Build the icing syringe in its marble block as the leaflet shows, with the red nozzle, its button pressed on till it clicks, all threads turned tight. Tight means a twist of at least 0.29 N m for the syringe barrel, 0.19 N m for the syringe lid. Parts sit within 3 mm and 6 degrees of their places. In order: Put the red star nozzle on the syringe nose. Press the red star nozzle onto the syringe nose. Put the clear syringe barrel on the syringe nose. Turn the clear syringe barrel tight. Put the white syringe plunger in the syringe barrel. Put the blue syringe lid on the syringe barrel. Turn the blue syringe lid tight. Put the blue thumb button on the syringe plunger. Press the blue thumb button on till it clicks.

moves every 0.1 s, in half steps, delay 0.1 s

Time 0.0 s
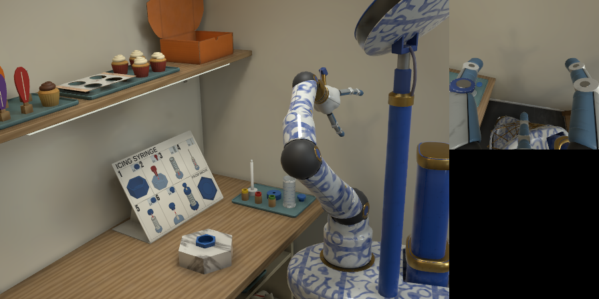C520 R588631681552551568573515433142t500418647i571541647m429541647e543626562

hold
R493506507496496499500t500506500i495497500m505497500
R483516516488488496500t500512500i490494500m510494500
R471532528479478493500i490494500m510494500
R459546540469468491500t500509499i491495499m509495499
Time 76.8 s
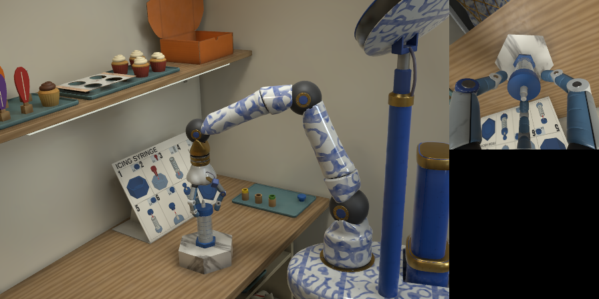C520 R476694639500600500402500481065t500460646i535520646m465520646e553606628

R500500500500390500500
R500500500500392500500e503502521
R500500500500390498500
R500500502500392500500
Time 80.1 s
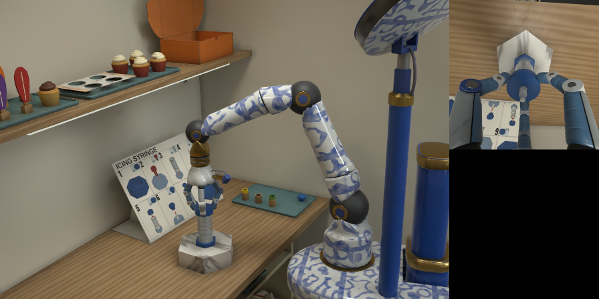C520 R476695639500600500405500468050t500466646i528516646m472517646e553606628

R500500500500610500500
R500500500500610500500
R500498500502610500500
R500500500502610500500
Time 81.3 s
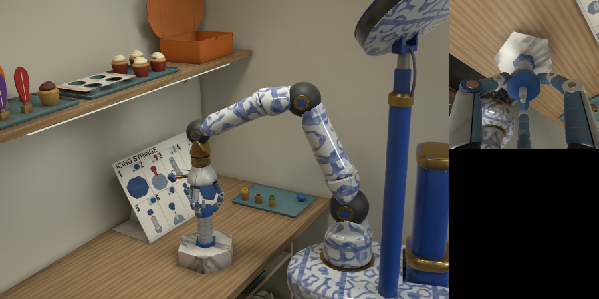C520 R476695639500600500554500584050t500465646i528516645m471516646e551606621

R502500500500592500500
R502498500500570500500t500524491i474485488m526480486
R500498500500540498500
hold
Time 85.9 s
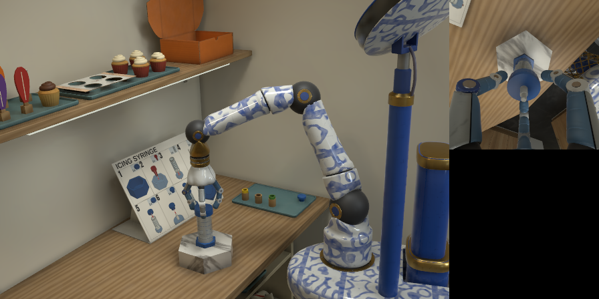C520 R476695639500600501588500452064t500460647i535520647m465520647e554610640

Rt500505500
R500500500500508502500t500505500i495497500m504498500
R500500500502530502500t500505500i495497500m504498500
R502500500502554500500t500499500i499500500m504498500
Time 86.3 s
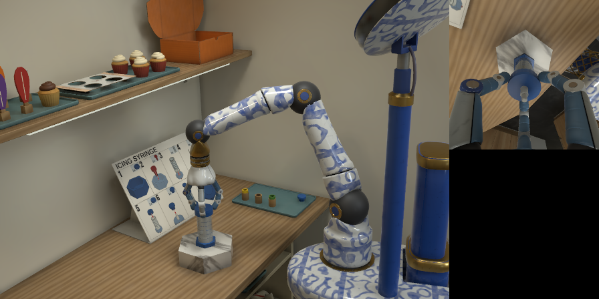C520 R476695639500600500582500443054t500465647i531517647m469518647e555609640

R500500500500580500500t500504499i494497498m505497499
R500500500500600500500t500514495i482491493m516490494
R500500500500608500500t500524492i471485487m526484488
R500500500502608500500t500525490i469484484m529483485
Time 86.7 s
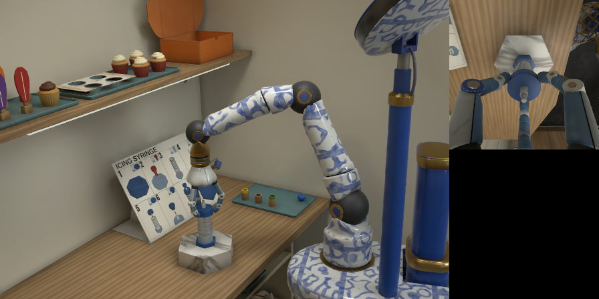C520 R476695639500600500527500404051t500467646i529516646m471517646e554608635

R500500500502610500500
R500500500500610502500i470483485
R500500500500610502500
R500500500500610500500
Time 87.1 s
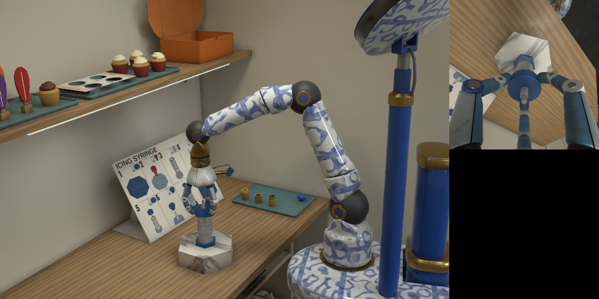C520 R476695639500600500448500415050t500468646i529516646m471517646e553607631

R500500500500608500500
R500500500502610500500e499498492
R500500500502610500500
R500500500500610500500
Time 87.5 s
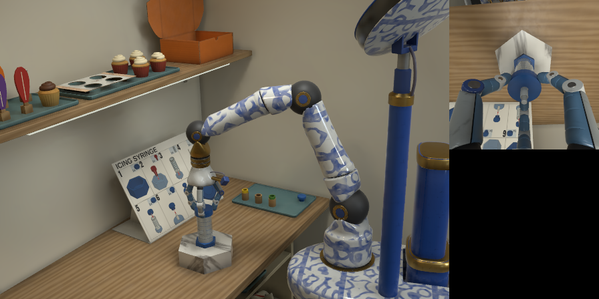C520 R476696639500600500402500479050t500468646i529516646m471517646e553606628

R500498500500610500500
R500500500500608500500
R500500500502608500500
R500498500502610500500
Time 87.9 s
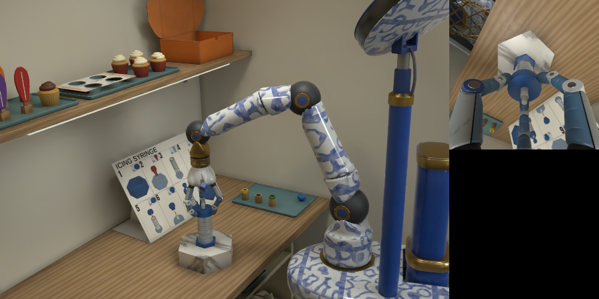C520 R476696639500600500418500557050t500468646i529516646m471517646e552606625

R500498500500610500500
R502498500500612500500
R502500500500610500500
R500500500502610500500
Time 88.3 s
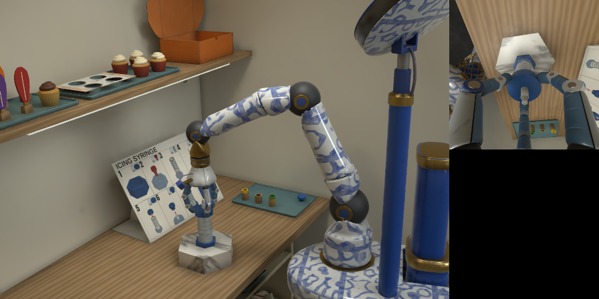C520 R476696639500600500487500599050t500468646i529516646m471517646e552606622

R500500500502608500500
R500498500500610500500
R502498500500610500500
R500500500500608500500i470485485m529482485
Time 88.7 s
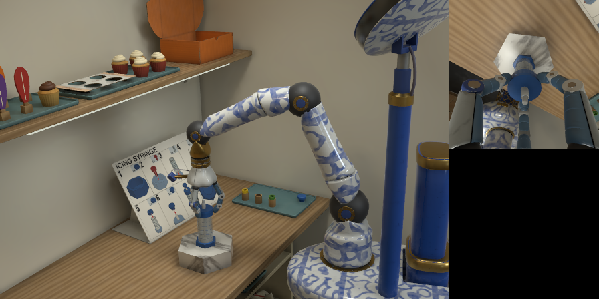C520 R476696639500600500563500578050t500468646i529516646m471517646e551606620

R500500498500592500500
R500498500500570500500
R502498500500540500500
hold
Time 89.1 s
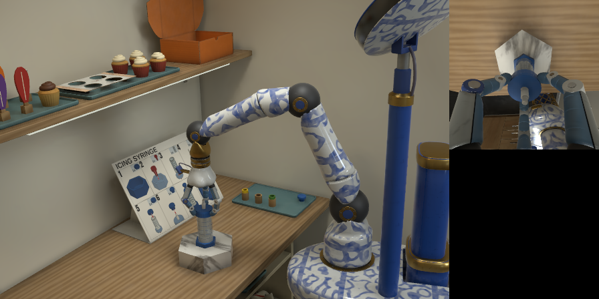C520 R476696639500600500594500535050t500468646i529517646m471517646e551605618

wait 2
Rt500512496i484491494m516491494
Rt500499500i500499500m501500500
Ri501500500m499500500
R500500500500498500500t500499500i501501500m499501500
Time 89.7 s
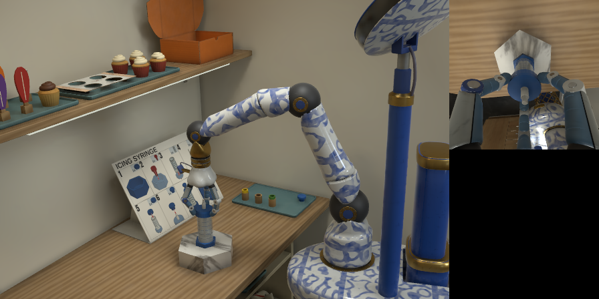C520 R476696639500600500594500535054t500466646i530517646m469518646e551605618

R500500500500494500500t500499500i501501500m499501500
R500500500500486498500t500498500i502501500m498501500
R500498500500466498500t500495500i504503500m496502500
R500498500498442500500t500494500i504502500
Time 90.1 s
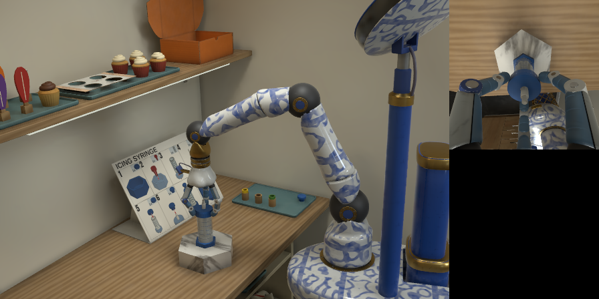C520 R476696639500600501588499547059t500463646i532519647m467519647e551606619

R500498500498414500500t500496500m498501500
R500498500500394500500
R500498500500388500500e507500517
R502498500500388500500
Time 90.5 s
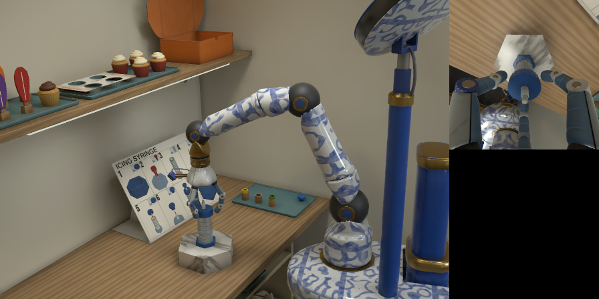C520 R476696638500600500534500594065t500459646i535520646m465520646e551606621

R500498502498388500500
R500500500498386500500
R500500500500386500500
R500500500500386500500
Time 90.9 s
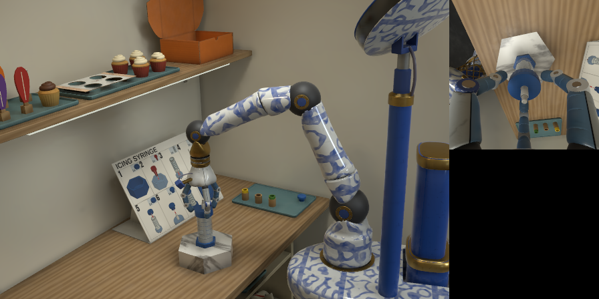C520 R476695639500600500452500588065t500459646i535520646m465520646e552606624

R500500500498386500500
R500500500498388500500
R500498500500388500500
R500498500500388500500
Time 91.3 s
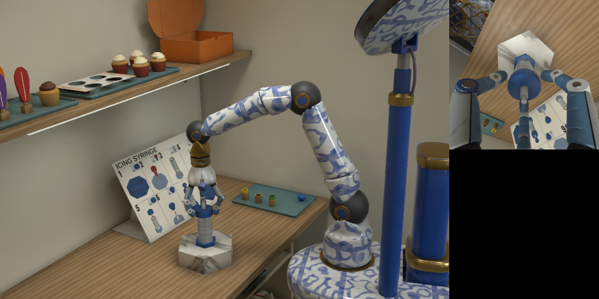C520 R476695639500600500402500521065t500459646i535520646m465520646e553606626

R500500500500406498500
R500500500500426498500
R500500500500458500500
R500500500
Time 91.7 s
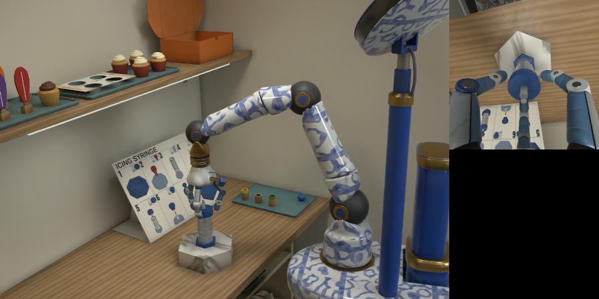C520 R476695639500600500405500467065t500459646i535520646m465520646e553606628

hold
hold
Rt500504500i496498500m504498500
R500500500500502500500
Rt500504500i496498500m504498500
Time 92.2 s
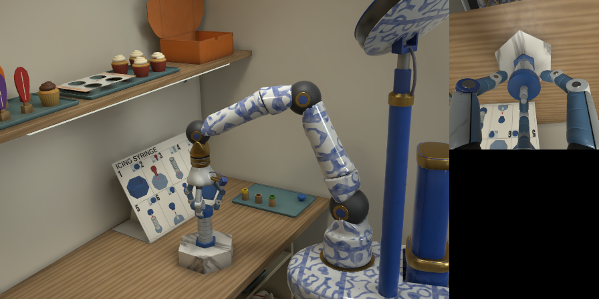C520 R476695639500600500406500467060t500462646i533519647m467519647e553606628

R500500500500506500500t500504500i496498500m504498500
R500500500500528500500t500504500i496498500m504498500
R500500500500554500500t500504500i496498500m500499500
R500500500500580500500t500504499i494497498m506496498
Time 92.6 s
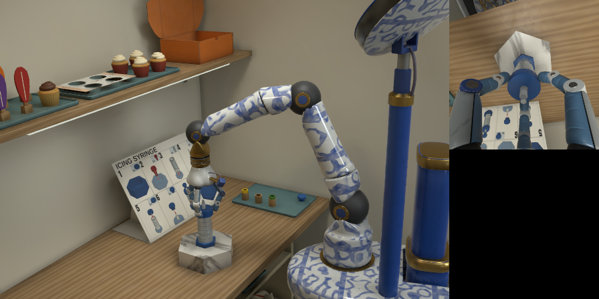C520 R476695639500600500401500487055t500465647i531517647m469518647e553606627

R500502500500600500500t500513496i482490493m518489493
R500502500500604500500t500522491i472484486m528483486
R500502500502608500500t500524490i471484485m530482485
R502500500502608500500t500523491i471485486m529482486e501498494
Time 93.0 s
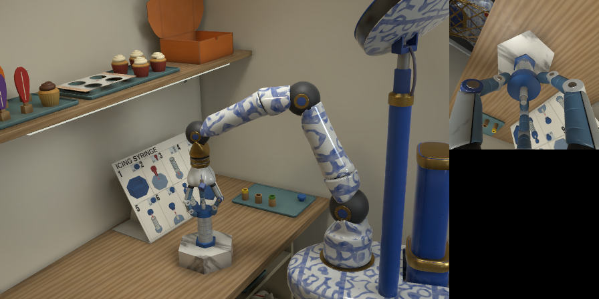C520 R476696639500600500420500560051t500467646i529516645m471517646e552606624

R502500500500606500500
R502500500500606500500
R500498500500606500500
R500498500500606500500
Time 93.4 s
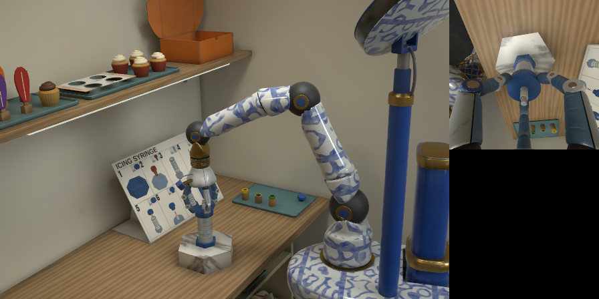C520 R476696639500600500487500599050t500467646i529516645m471517646e551606623

R500500500500608500500
R502500498502608500500
R502498498502604500500
R500498500500590500500
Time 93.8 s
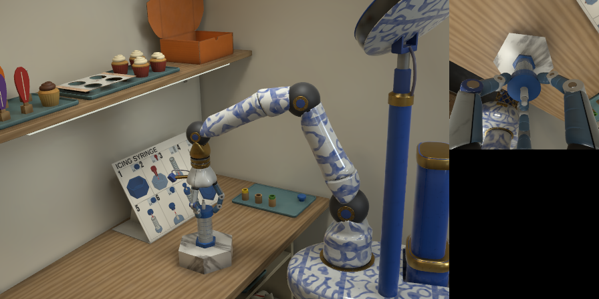C520 R476696639500600501561500579050t500467646i529515645m472518646e551606620

R500500500500570500500
R500500500500540500500
Ri468489486m525479486
hold
